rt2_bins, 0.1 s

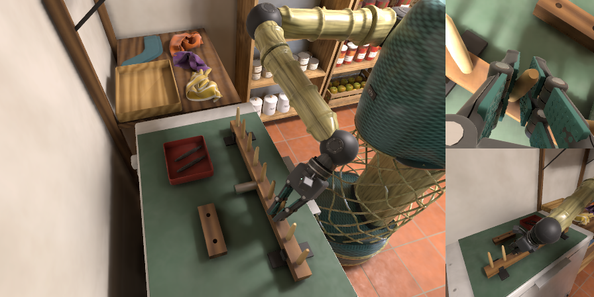R 565 399 93, 58 38 -72, 55 -84 0, 13. Camera 712 713 731, 1 -65 -76, -100 0 -1

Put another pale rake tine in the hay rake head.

0 128 128 128 128 128 129 177
